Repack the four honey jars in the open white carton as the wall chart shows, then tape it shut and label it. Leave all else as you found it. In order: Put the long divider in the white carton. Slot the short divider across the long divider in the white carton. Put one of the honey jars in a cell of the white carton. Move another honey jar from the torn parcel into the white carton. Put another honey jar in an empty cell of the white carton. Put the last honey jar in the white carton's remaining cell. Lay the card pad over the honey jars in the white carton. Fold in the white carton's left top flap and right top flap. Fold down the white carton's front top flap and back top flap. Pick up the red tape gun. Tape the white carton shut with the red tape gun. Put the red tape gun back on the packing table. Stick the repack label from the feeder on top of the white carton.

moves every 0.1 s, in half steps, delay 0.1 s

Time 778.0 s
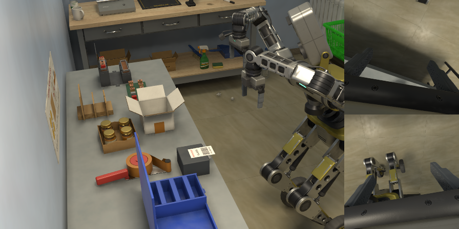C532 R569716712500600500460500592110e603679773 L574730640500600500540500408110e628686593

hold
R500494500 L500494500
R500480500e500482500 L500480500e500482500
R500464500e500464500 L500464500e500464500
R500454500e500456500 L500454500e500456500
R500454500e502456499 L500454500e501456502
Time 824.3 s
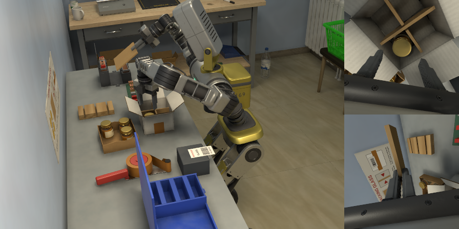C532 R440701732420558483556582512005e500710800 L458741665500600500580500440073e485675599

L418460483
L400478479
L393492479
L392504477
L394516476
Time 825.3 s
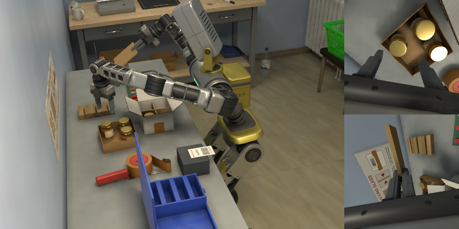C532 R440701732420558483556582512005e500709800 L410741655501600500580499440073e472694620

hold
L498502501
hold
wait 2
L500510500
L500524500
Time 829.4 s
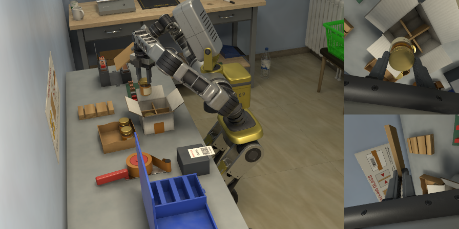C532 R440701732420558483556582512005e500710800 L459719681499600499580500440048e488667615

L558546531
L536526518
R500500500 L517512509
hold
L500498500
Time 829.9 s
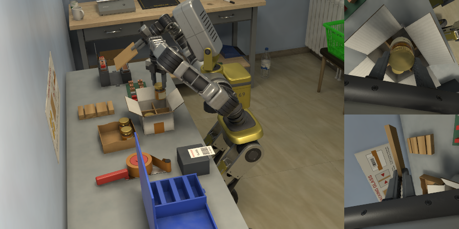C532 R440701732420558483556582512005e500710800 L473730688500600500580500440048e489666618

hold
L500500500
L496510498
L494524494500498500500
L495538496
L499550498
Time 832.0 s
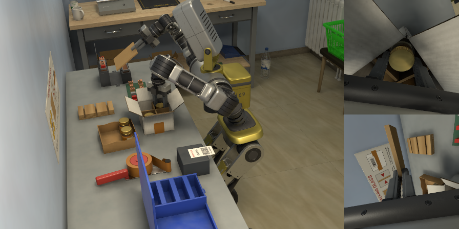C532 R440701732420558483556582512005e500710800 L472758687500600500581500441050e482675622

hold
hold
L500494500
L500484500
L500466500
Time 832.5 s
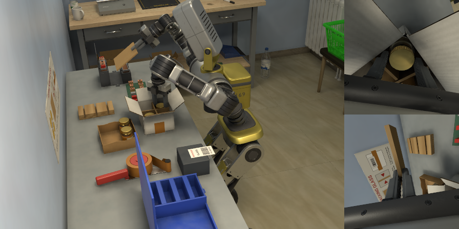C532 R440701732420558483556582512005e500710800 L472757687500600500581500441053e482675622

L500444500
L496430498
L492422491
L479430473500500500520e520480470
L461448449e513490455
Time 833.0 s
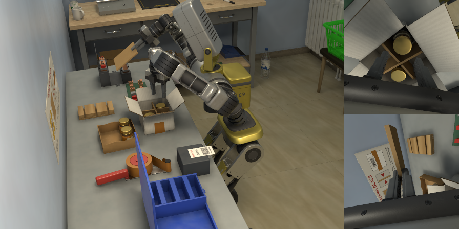C532 R440701732420558483556582512005e500710800 L471740686500600500581500441055e485670618

L445468430e505504444
L435482420e500512440
L432490415e501516442
L433496412
L432506415
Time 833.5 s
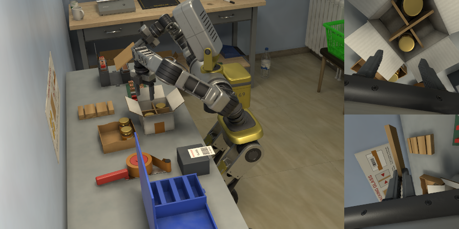C532 R440701732420558483556582512005e500710800 L452733663500600500581500441073e487672599

L433516416
L438528421
L443536426
L454534441e495522480
L468524461
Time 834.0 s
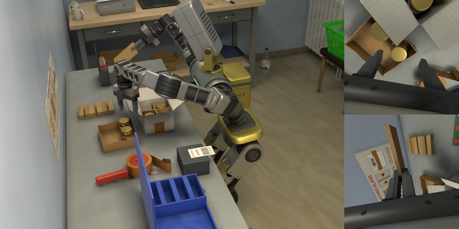C532 R440701732420558483556582512005e500710800 L437739643500600500581500441073e486680591

L483514480
L493506492
hold
hold
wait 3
L501498502
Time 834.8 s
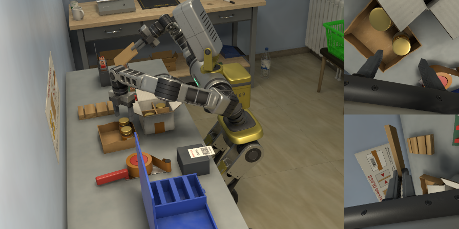C532 R440701732420558483556582512005e500710800 L434742639500600500581500441073e485682589

hold
L501500502
hold
hold
L500512500
L500524500
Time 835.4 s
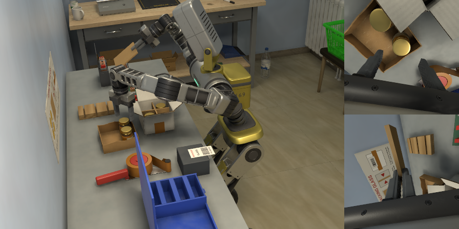C532 R440701732420558483556582512005e500710800 L434742639500600500581500441073e485682589

L500542500
L500554500
L500556500
L500548500
L500534500
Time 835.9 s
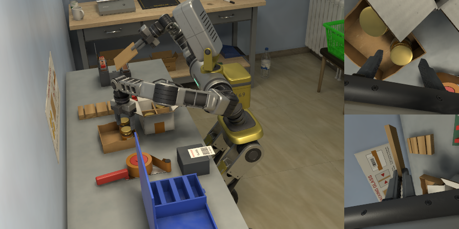C532 R440701732420558483556582512005e500710800 L434755640500600500581500441073e483687588

L500522500
hold
hold
L500500500500500500469
hold
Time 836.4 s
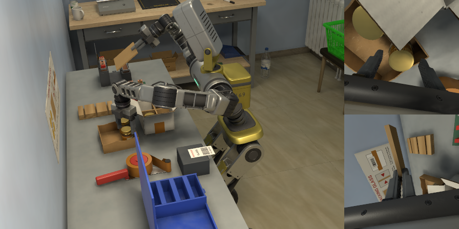C532 R440701732420558483556582512005e500710800 L434759640500600500581500441073e482689588

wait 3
L500500500500500500492
hold
hold
L500488500
L500472500
L500448500e511474503
L500426500e515466505
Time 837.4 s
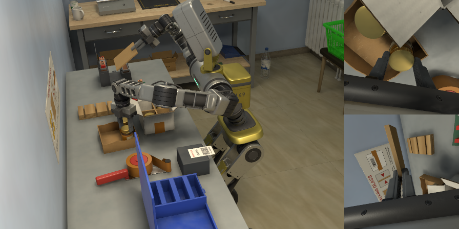C532 R440701732420558483556582512005e500710800 L434756639500600500581500441048e483688588

L500412500e517464509
L500406500e516464512
L500396500e516462516
L502390503
L516404512
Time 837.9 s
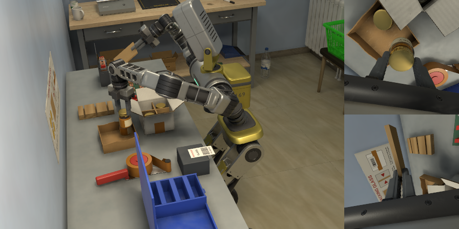C532 R440701732420558483556582512005e500710800 L434732639500600500581500441048e487678590

L535424524
L557452539
L574474552e526468506
L585490559e526468506
L592502562e524472509
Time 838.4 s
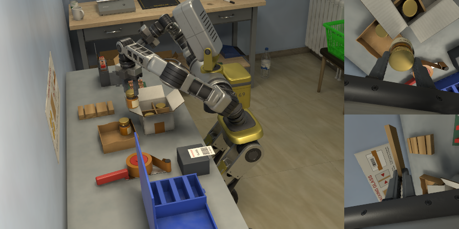C532 R440701732420558483556582512005e500710800 L446715648500600500581500441048e493669594

L591518561e518480511
L584534557e511486515
L573552550e503490517
L562562543e495496519
L543550530e494498517
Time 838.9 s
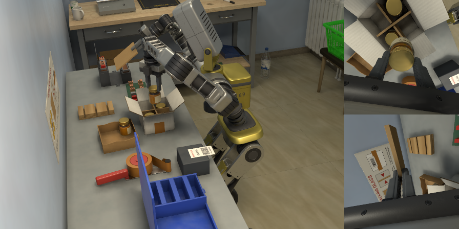C532 R440701732420558483556582512005e500710800 L470722664500600500581500441048e497664597

L527532519
L512514509
hold
hold
hold
hold
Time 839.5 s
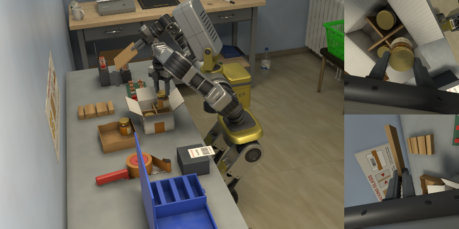C532 R440701732420558483556582512005e500710800 L476730668500600500581500441048e496664600

hold
L499500498
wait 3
L502510503500498500500
L503526505500496500500
L502540503
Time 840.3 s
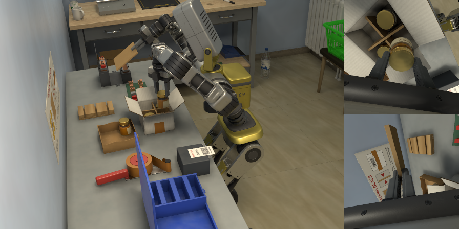C532 R440701732420558483556582512005e500710800 L476731669500600500581500442048e496664600

L501550502
L500554500
L502554499e486510508
L502554499e486510513
L500550500e485512511
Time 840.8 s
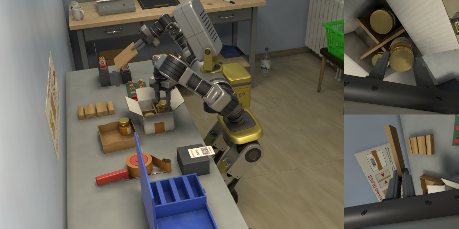C532 R440701732420558483556582512005e500710800 L477745669500600500582500443048e491667602

L500540500e487512510
L500530500e491508508
L500522500
L500518500
L500512500
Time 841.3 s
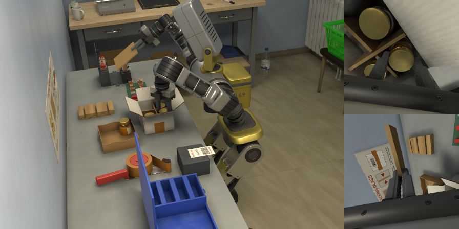C532 R440701732420558483556582512005e500710800 L477756669500600500582500443048e488670605

L500506500
hold
hold
hold
L500500500500500500510
L500500500500500500505
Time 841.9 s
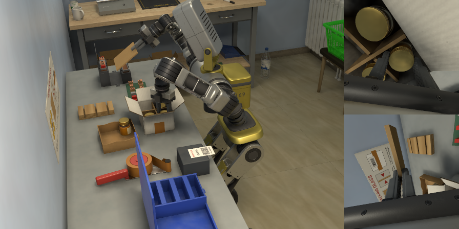C532 R440701732420558483556582512005e500710800 L477758669500600500582500443048e487671605

hold
hold
L500494500
L500484500
L500466500
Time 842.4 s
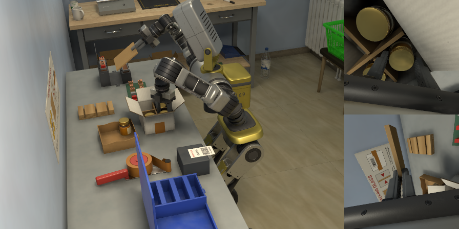C532 R440701732420558483556582512005e500710800 L477757669500600500582500443053e488670605

L500444500
L495428499500502500520
L489420497500504500500e523480484
L468428493500510500500e514490487
L435446487500520500500e494510490
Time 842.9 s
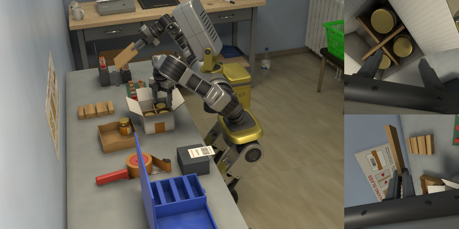C532 R440701732420558483556582512005e500710800 L475739668500600500580500440073e493666601

L407468480499528498500e476528495
L396484477500532500500e468534500
L392494477500534500500e466538508
L389500476500534500500e463540517
L394506476498534501500e465540523
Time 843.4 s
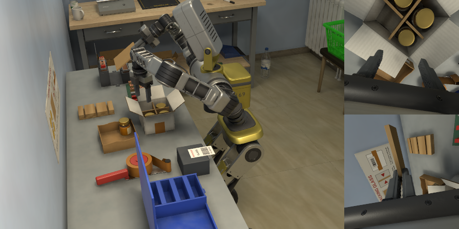C532 R440701732420558483556582512005e500710800 L448732663501600500561500420073e484676602

L402512478499536503500e467540526
L426528485499532503500e473538521
L462550494499526503500e481532507
L488548500501518502500
L500524500500508500500
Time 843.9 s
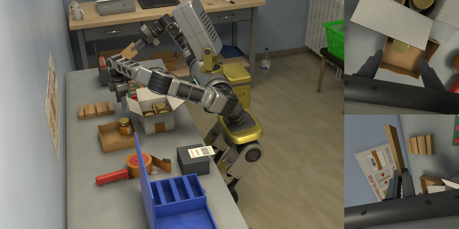C532 R440701732420558483556582512005e500710800 L429739659500600500537500407073e478684605

hold
L501500502
hold
hold
L500510500
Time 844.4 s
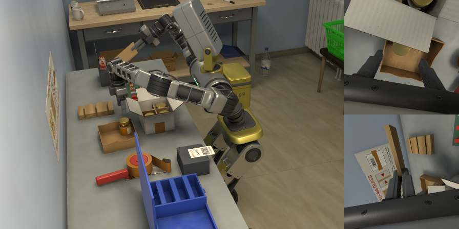C532 R440701732420558483556582512005e500710800 L429742659500600500534500406073e477686605

L500524500
L500542500
L500554500
L499556498
L499550498
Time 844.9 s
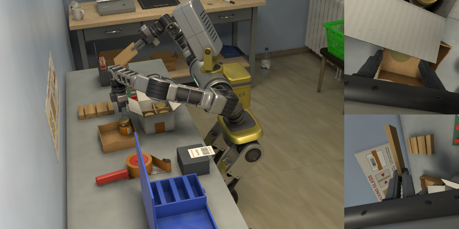C532 R440701732420558483556582512005e500710800 L429752659500600500534500406073e476689604

L500534500
L500520500
L500510500
hold
hold
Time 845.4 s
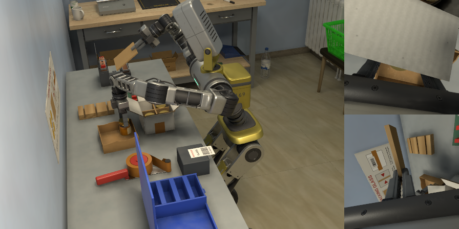C532 R440701732420558483556582512005e500710800 L429759659500600500534500406073e474693604

L500498500500500500469
hold
hold
hold
hold
L500500500501500502492
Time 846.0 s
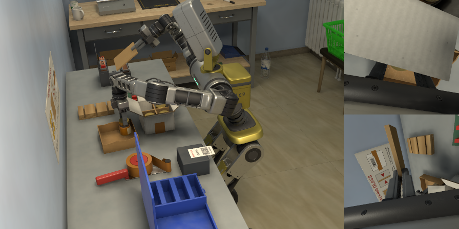C532 R440701732420558483556582512005e500710800 L429759659500600500534500406048e474693604

hold
L498500501500500500500
hold
hold
L496474498
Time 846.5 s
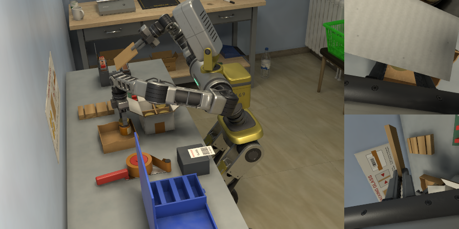C532 R440701732420558483556582512005e500710800 L429759659500600500534499406048e474693604

L492444498
L486420496e511466512
L483408498500498500500e512462521
L485396497500490500500e513462522
L493390500500484500500e516460528
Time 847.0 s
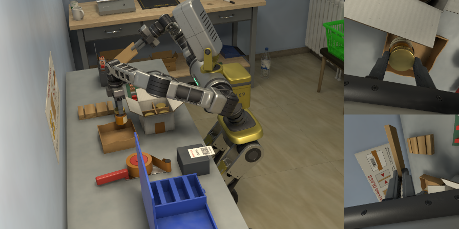C532 R440701732420558483556582512005e500709800 L426737658500600500537500407048e477685607

L501386502500478500500
L507388508500474500500
L524408521500474500500
L543434538498474501500
L563464556499474503500
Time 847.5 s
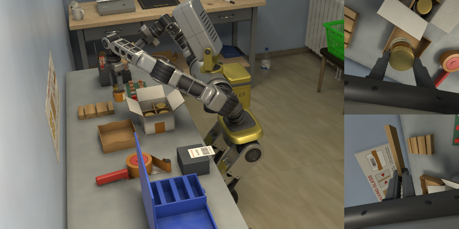C532 R440701732420558483556582512005e500710800 L431711662500600500558500418048e483674616

L576490567500474500500
L578520566502474499500e519474505
L570546561502474499500e515482505
L557570550500476500500e505496504
L546582540500478500500e496504505
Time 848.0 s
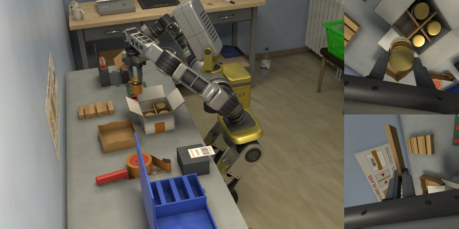C532 R440701732420558483556582512005e500710800 L450719679500600500576500435048e487669618

L532568528502482499500e494506506
L519544517502488499500e496504505
L509520508
hold
hold
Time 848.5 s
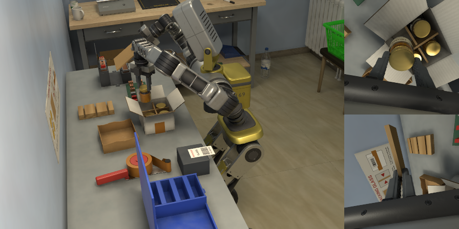C532 R440701732420558483556582512005e500710800 L455730684500600500582500442048e486670619

hold
L501512497
L502526499
L502540499
L502550499
L500554500
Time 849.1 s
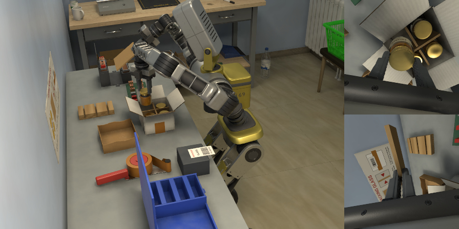C532 R440701732420558483556582512005e500710800 L455736684500600500582500442048e485671618

L500554500
L502554499
L500550500e491514508
L500540500
L500530500
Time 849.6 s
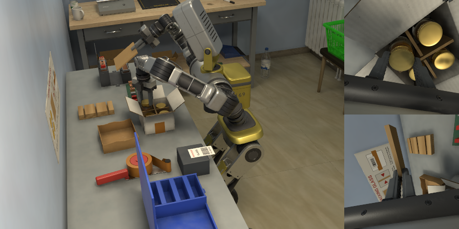C532 R440701732420558483556582512005e500710800 L455751683500600500582500442048e481677619

L500522500
L502518499
L500512500
L500506500
hold
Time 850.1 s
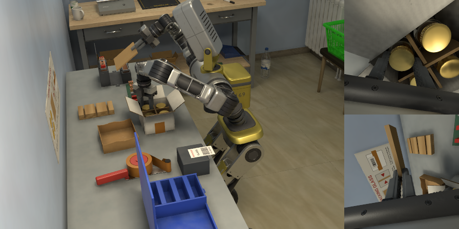C532 R440701732420558483556582512005e500710800 L455758683500600500582500442048e479679619

hold
hold
L500500500500500500510
L500500500500500500505
hold
hold
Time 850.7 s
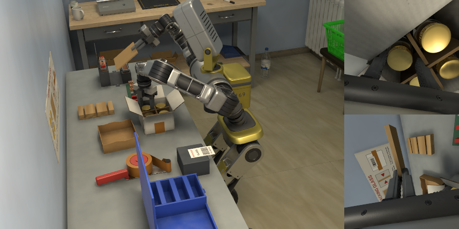C532 R440701732420558483556582512005e500710800 L455758683500600500582500442053e479679619

L500494500
L500484500
L500464500
L500442500
L500430496500498500460
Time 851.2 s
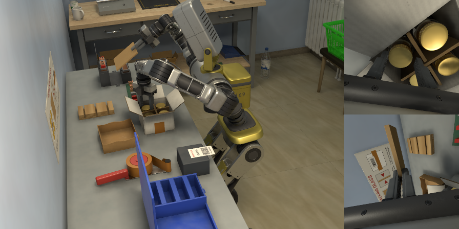C532 R440701732420558483556582512005e500710800 L455754683500600500582500442053e480678619

L499426487502494499460e522470482
L498438464509486499462e524472454
L494464434516474500500e526484413
L490486411522466499500e529498386
L487498399525462499500e539508376
